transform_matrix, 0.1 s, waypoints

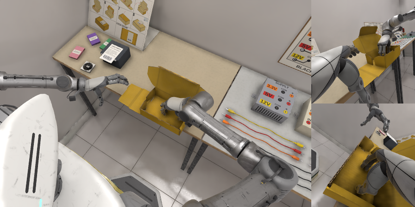R 531 -17 818, 1 1 -100, -3 100 1, 56, tips 13 15 134, 25 87 135, 7 87 135, -11 43 71. L 453 257 867, 16 -61 -78, -78 40 -47, 104, tips 6 36 117, 25 -137 117, 7 -138 117, -11 -138 113. Base. Camera 122 -209 1751, 40 28 -88, 55 -84 -2
right matrix: -1.000 -0.026 0.006 0.531 -0.026 1.000 0.007 -0.017 -0.006 0.007 -1.000 0.818; gripper: 0.056; thumb: 0.013 0.015 0.134; index: 0.025 0.087 0.135; middle: 0.007 0.087 0.135; ring: -0.011 0.043 0.071
left matrix: -0.602 -0.783 0.158 0.453 -0.684 0.403 -0.609 0.257 0.413 -0.474 -0.778 0.867; gripper: 0.104; thumb: 0.006 0.036 0.117; index: 0.025 -0.137 0.117; middle: 0.007 -0.138 0.117; ring: -0.011 -0.138 0.113
base: 0.000 0.000 0.000

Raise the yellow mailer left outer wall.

right matrix: -1.000 -0.030 -0.001 0.530 -0.030 0.999 0.015 -0.018 0.000 0.015 -1.000 0.808; gripper: 0.054; thumb: 0.013 0.017 0.134; index: 0.026 0.086 0.135; ring: -0.011 0.044 0.071
left matrix: -0.615 -0.728 0.303 0.440 -0.724 0.370 -0.582 0.248 0.312 -0.577 -0.755 0.860
base: 0.000 -0.001 0.000
